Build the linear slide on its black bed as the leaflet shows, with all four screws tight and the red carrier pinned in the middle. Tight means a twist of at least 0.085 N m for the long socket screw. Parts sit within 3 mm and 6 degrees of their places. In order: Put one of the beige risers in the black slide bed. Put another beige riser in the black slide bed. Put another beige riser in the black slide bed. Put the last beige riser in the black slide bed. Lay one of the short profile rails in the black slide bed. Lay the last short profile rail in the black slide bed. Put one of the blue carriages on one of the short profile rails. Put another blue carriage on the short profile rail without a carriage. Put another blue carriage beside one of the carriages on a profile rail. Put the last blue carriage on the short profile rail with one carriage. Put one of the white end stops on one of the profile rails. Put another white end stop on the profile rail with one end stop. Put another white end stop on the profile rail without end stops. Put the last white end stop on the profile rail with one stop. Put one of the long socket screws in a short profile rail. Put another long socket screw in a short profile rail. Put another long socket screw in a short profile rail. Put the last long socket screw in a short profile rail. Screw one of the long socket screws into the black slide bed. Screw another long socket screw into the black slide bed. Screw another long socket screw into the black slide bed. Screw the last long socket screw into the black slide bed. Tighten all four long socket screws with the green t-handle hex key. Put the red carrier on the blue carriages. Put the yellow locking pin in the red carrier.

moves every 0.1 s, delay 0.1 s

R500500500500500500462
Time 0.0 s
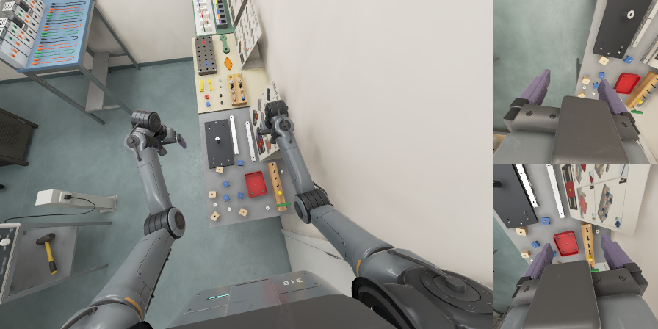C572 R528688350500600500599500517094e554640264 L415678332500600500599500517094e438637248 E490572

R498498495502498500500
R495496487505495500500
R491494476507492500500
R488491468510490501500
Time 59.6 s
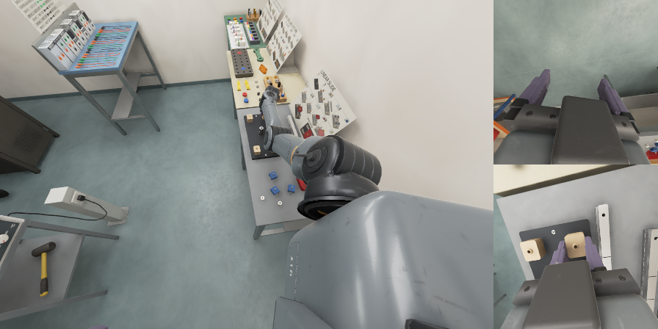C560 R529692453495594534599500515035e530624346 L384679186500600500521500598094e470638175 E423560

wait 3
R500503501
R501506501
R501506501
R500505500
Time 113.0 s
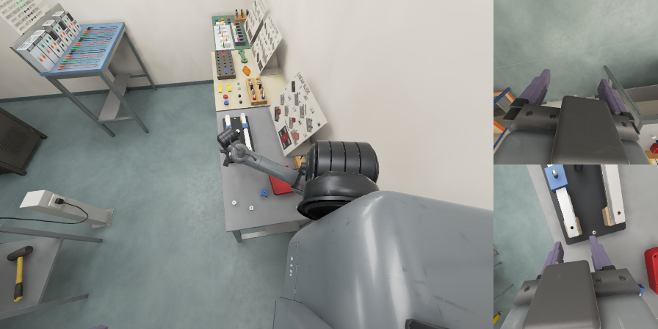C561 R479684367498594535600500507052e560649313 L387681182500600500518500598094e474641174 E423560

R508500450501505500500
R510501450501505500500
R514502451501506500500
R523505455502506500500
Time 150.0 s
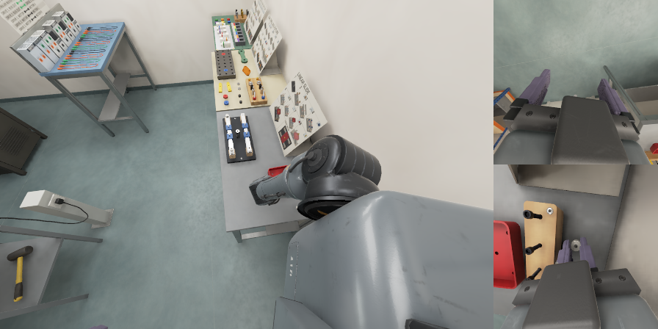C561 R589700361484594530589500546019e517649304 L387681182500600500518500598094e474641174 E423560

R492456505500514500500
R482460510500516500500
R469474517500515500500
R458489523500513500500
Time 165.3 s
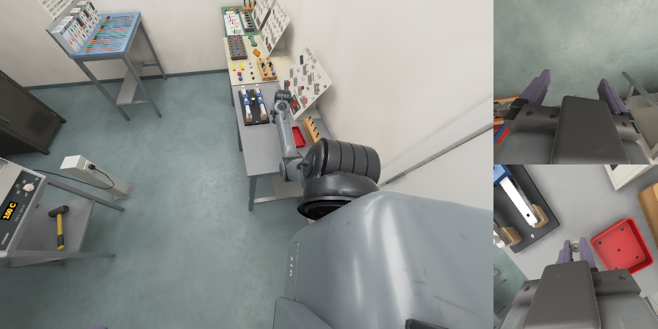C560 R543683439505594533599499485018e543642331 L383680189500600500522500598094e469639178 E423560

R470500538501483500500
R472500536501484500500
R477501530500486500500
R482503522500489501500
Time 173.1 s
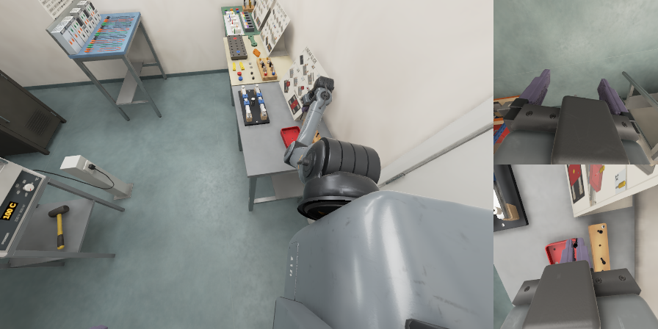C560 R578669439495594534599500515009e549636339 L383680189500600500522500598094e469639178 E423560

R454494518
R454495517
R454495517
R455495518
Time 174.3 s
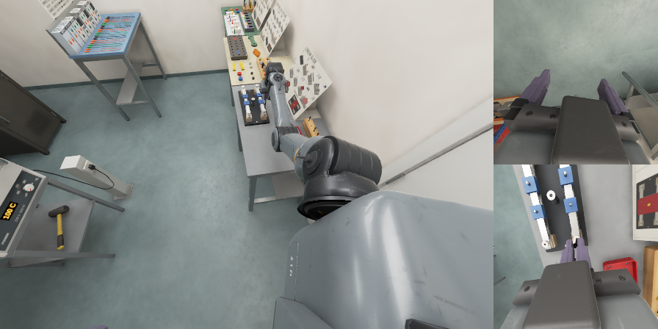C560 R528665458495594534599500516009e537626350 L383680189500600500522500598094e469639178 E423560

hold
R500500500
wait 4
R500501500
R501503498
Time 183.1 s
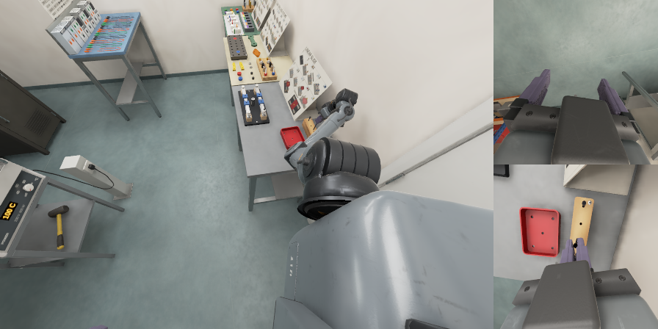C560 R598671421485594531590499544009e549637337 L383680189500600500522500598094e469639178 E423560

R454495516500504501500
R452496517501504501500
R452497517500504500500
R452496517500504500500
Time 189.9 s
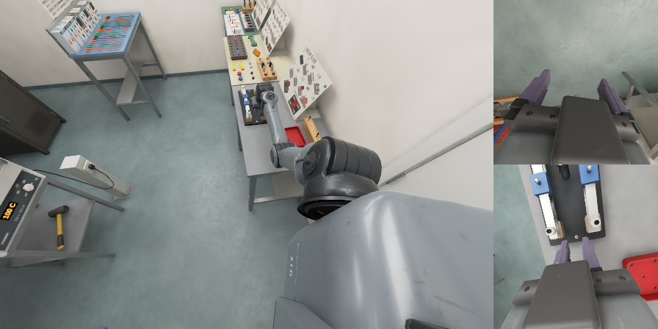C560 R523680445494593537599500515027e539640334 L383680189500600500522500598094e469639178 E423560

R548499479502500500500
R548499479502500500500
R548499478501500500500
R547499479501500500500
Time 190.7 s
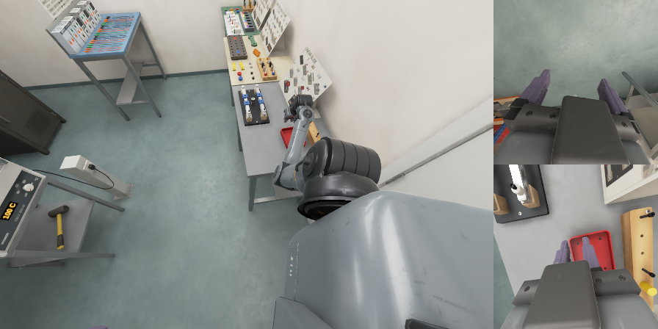C560 R563679426494591541599500516027e539647320 L383680189500600500522500598094e469639178 E423560

R548499479502500500500
R547498478
R546498479501500500500
R544498481501500500500
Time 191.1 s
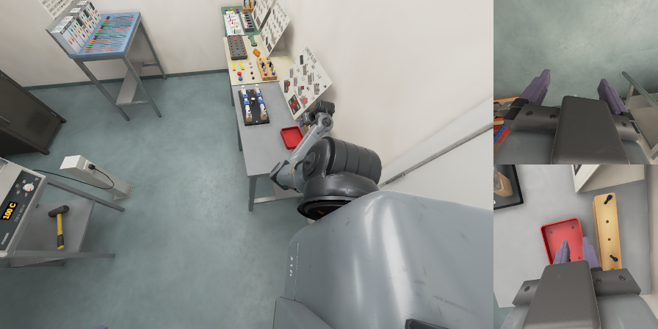C560 R587678416493590544599500516027e537646324 L383680189500600500522500598094e469639178 E423560

R538499484501501500500
R530500487501501500500
R518504491
R509506496
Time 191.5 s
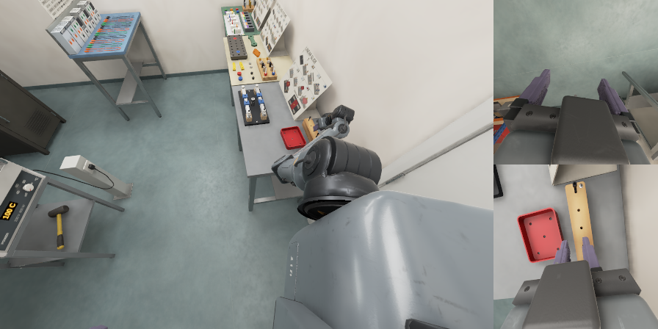C560 R602678409493589546599500516027e540644328 L383680189500600500522500598094e469639178 E423560

R503505498
R501502499500500500500
hold
hold
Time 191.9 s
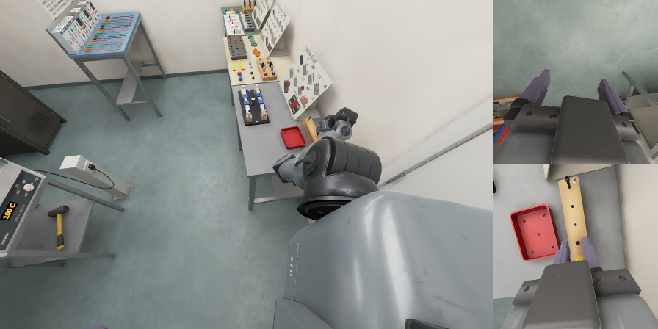C560 R604679408493589546599500516027e541644327 L383680189500600500522500598094e469639178 E423560

hold
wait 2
R500507501
R501515501
R501516500
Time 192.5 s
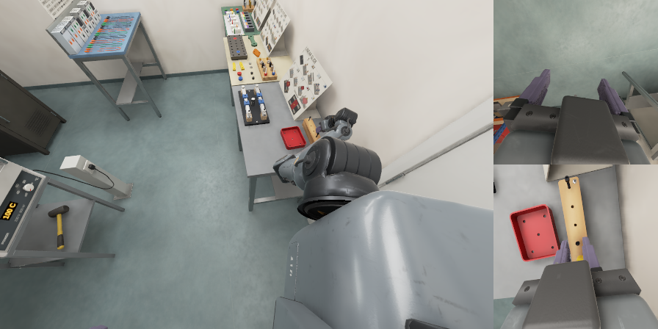C560 R604680409493589546599500516027e541644327 L383680189500600500522500598094e469639178 E423560

R501512499
R500507500
R500504500500500500473
R500502501
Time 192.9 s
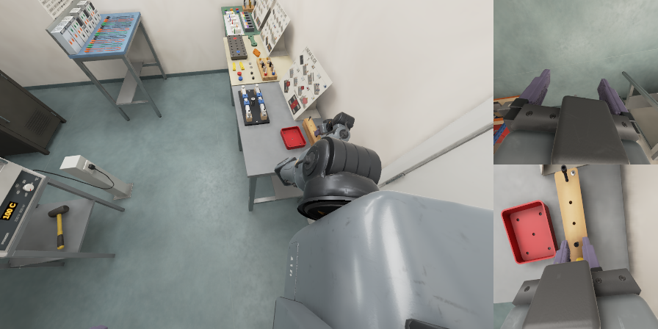C560 R604686408493589545599500516027e542645325 L383680189500600500522500598094e469639178 E423560

R500502500
R500501500
hold
hold
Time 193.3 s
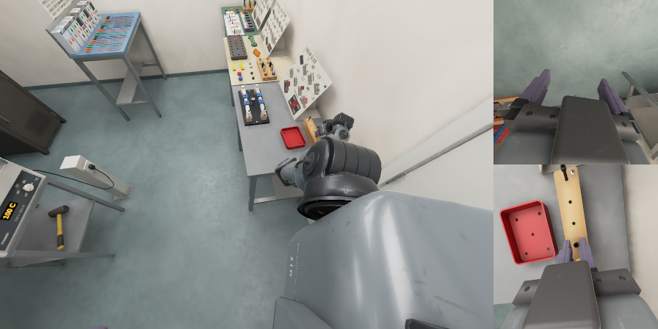C560 R604687409493589545599500516010e542645325 L383680189500600500522500598094e469639178 E423560

hold
hold
R500489500
R500477500
R500469501
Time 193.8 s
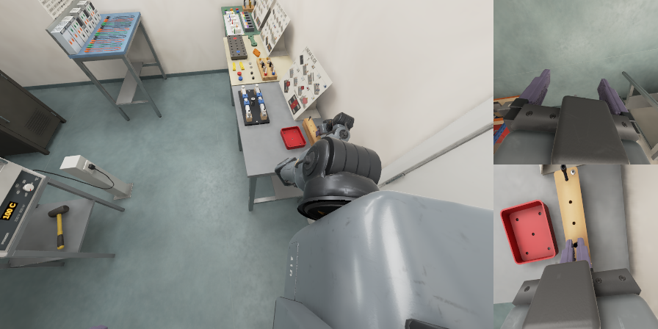C560 R604684408493589546599500516009e541644327 L383680189500600500522500598094e469639178 E423560

R498467502
R490472510
R481479520
R472485528
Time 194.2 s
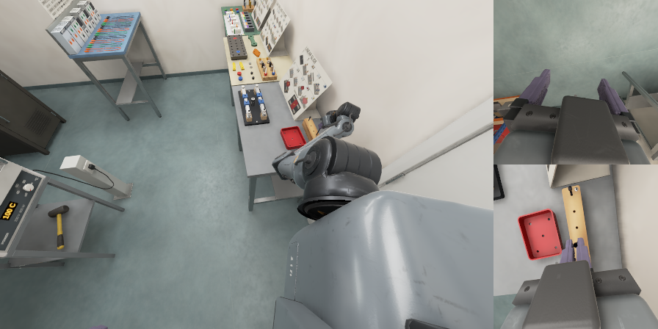C560 R601671412493589545599500516009e540642331 L383680189500600500522500598094e469639178 E423560

R466488533
R464490535
R466491533
R471492529
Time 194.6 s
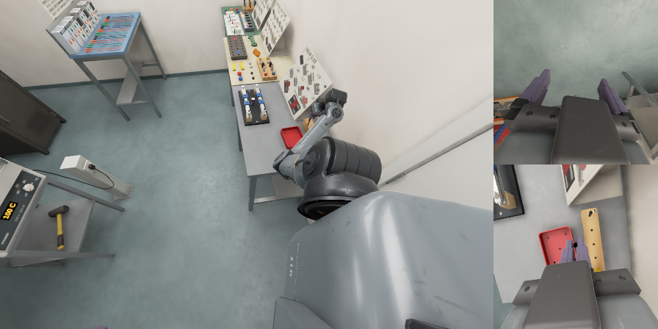C560 R588666424493589545599500516009e541642331 L383680189500600500522500598094e469639178 E423560

R477493523
R484495517
R490497511
R495499505
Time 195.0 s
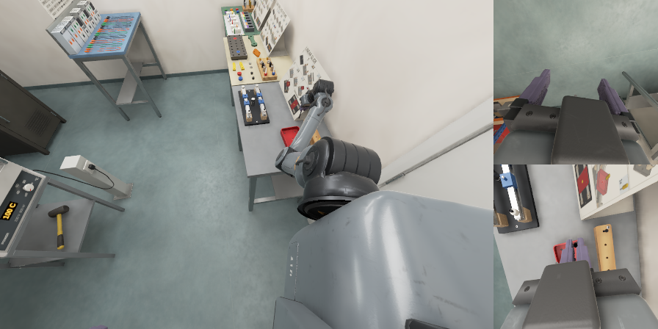C560 R577663435493589545599500516009e543640334 L383680189500600500522500598094e469639178 E423560

hold
hold
B500499500
B502494500
R500499500 B506485500
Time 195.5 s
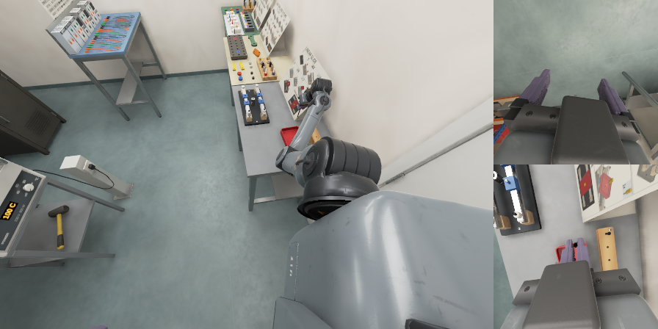C560 R576663436493589545599500516009e543640334 L383680189500600500522500598094e469639178 E423560

B510474500
R499498503 B514464501
B518456501
B520450501
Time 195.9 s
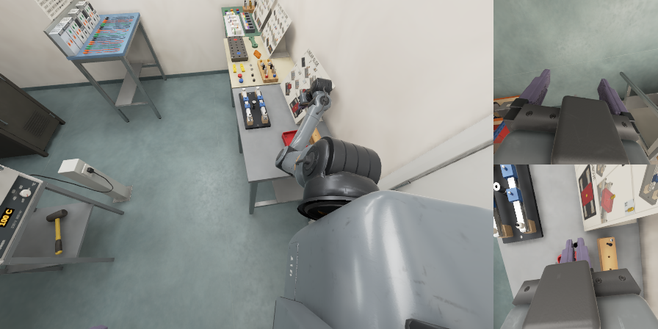C560 R570662441492589545598500518009e537639341 L381679191500600500520500598094e467639185 E423560

B522444500
B523441500
B523440501
B523442501
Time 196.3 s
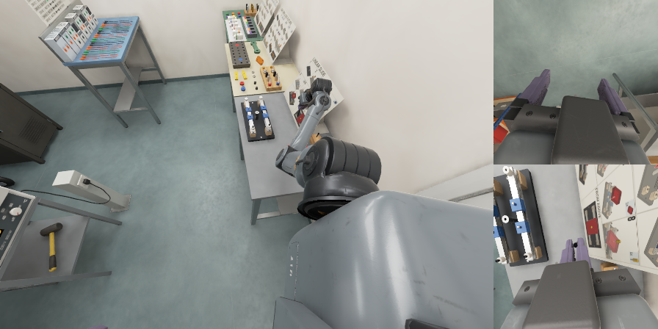C561 R579663437493589546599500515009e544641336 L383680192500600500523500597094e469640181 E423560

B522444501
B520449501
B518455501
B514463500
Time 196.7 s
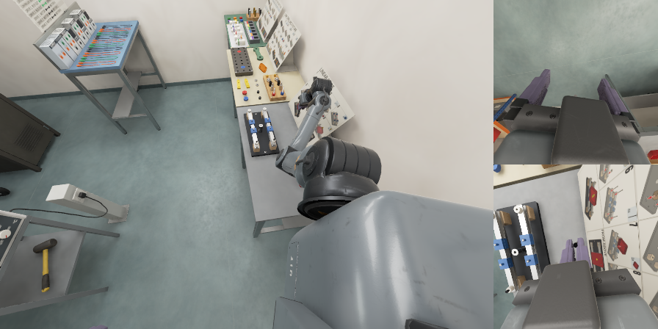C560 R576662441492589546599500516009e542639341 L383679193500600500521500598094e470639185 E423560

B511472500
B507482500
hold
hold
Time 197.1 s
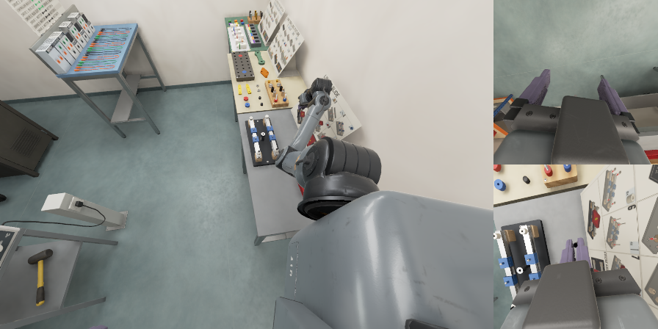C559 R571661445492589545599500517009e539638343 L380678197500600500521500598094e466637186 E423560

hold
hold
hold
hold
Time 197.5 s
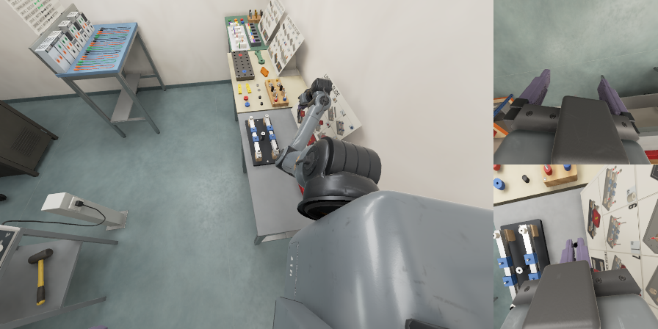C560 R572662438492589545598500517009e540639336 L382679188500600500520500598094e469638179 E423560

hold
R489500501
R476500502
R463500503
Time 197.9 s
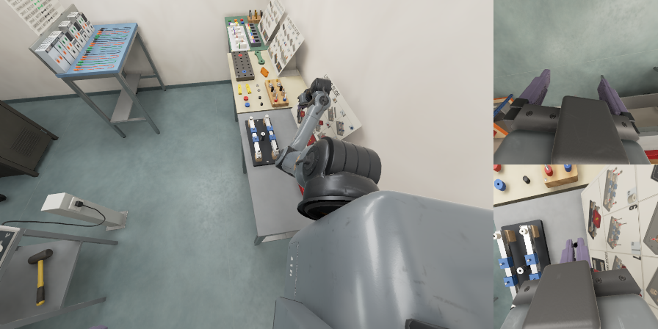C560 R571662438492589545598500517009e540639335 L383679188500600500520500598094e469638179 E423560

R454501503
R450500504
R448500504
R448500504
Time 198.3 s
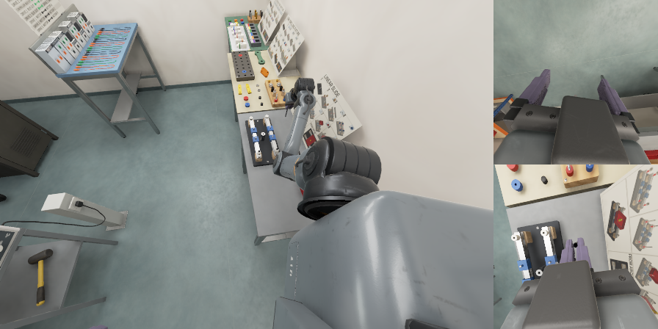C560 R552662439492589545599500517009e537642331 L383679188500600500520500598094e469638179 E423560

R448500504
R449500504
R449500504
R450500504
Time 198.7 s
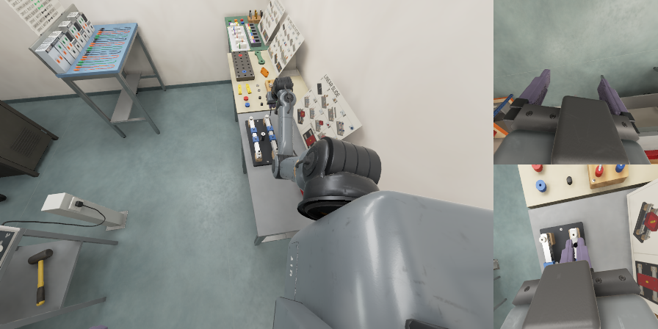C560 R528662441492589545599500517009e536642330 L383679188500600500520500598094e469638179 E423560

R452500503500501500500
R460501503
R469503503
R482506501
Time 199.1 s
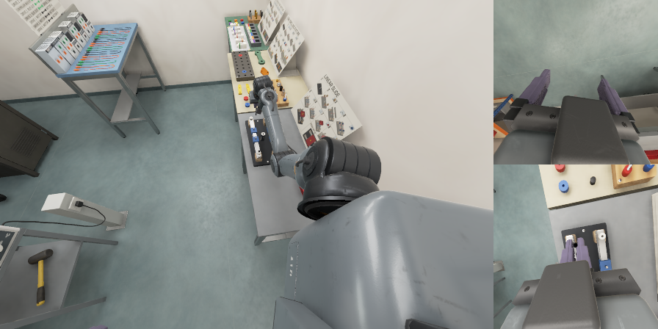C560 R506663442493589545599499516009e534640334 L382679188500600500520500598094e469638179 E423560

R493508500
R498506500
hold
hold
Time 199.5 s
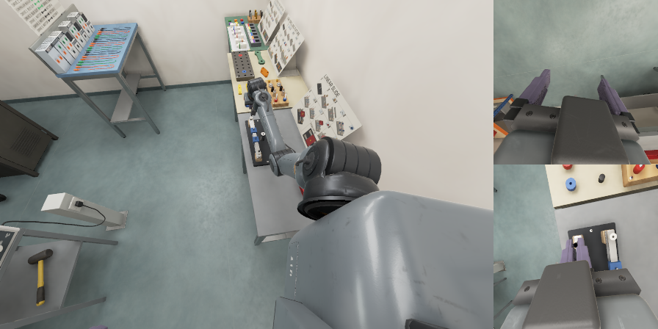C560 R503665442493589545599500516009e533640334 L383679188500600500520500598094e469638179 E423560

hold
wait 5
R500500499
hold
hold
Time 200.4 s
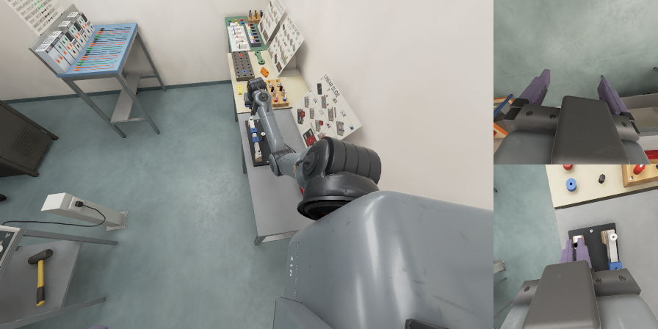C560 R503665442493589545599500516009e533640334 L383679188500600500520500598094e469638179 E423560

hold
R500502499
R500504498500500501500
R500505498
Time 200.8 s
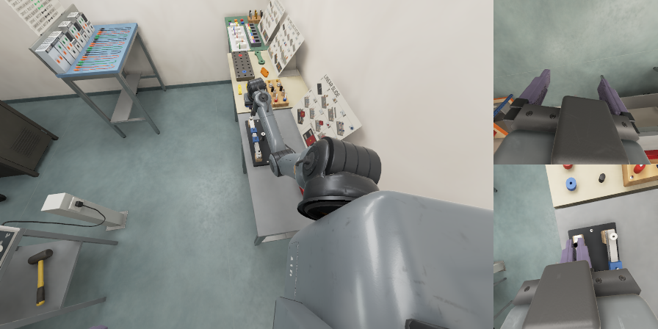C560 R503666442493589545599500516009e533640333 L383679188500600500520500598094e469638179 E423560

R500505499499500501500
R501506500
R500506500
R500508498
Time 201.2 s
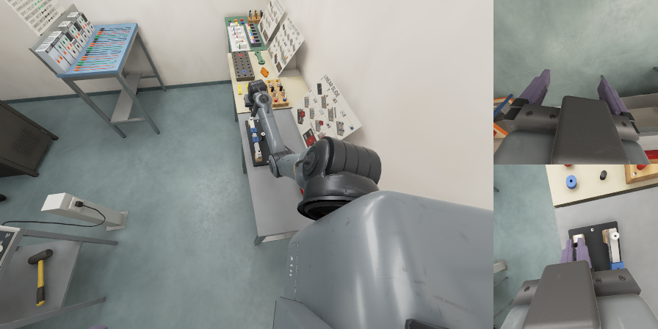C560 R503667442491589545599501516009e533640332 L382679188500600500520500598094e469638179 E423560

R501510497
R500501498499500500500
R500499498
hold
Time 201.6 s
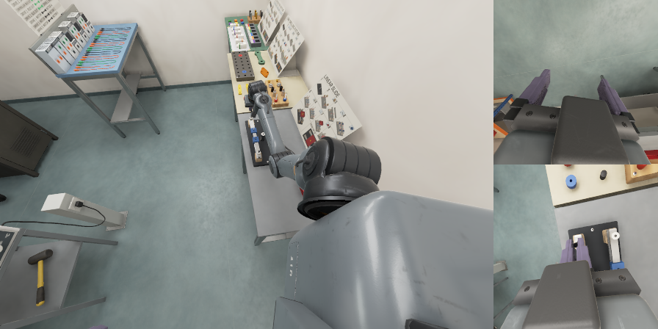C560 R503668441491589545599502516009e533641332 L383679188500600500520500598094e469639179 E423560

hold
hold
hold
R500497500
R499494501
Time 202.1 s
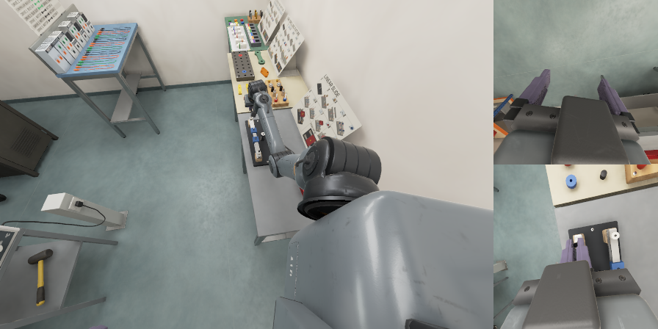C560 R503667441491589545599502516009e533640332 L383679188500600500520500598094e469638179 E423560

R499494502
R500496501
R500498500
hold
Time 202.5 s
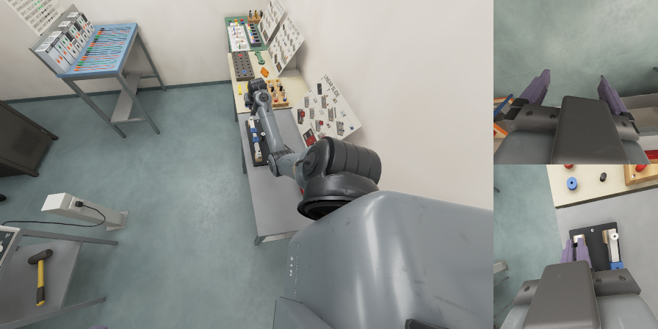C560 R503665442491589545599502516009e532640333 L382679188500600500520500598094e469638179 E423560

hold
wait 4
R500501500500500499500
R501504499500500498500
R501505499
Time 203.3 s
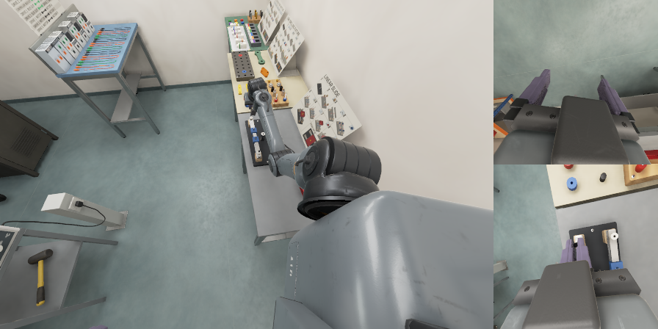C560 R503665442492589545599500516009e533640333 L383679188500600500520500598094e469638179 E423560

R500505499500500499500
R499506500
R500506500
R501506500
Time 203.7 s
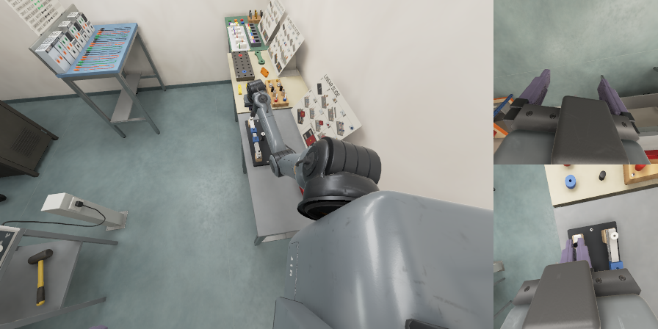C560 R502668442493589545599499516009e534640333 L382679188500600500520500598094e469638179 E423560

R501508498
R500501499500500500500
R500500498499500500500
hold
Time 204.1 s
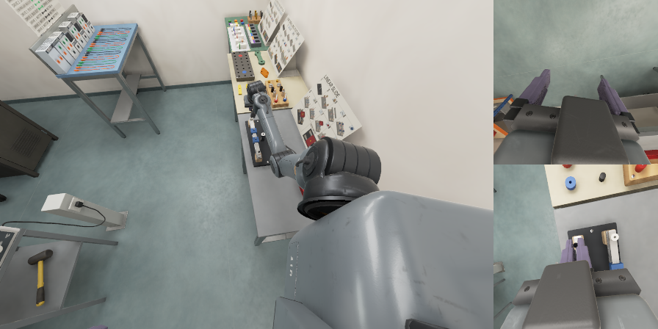C560 R503668441493589546599499516009e534640333 L383679188500600500520500598094e469639178 E423560

hold
hold
hold
R501497499
R501494500
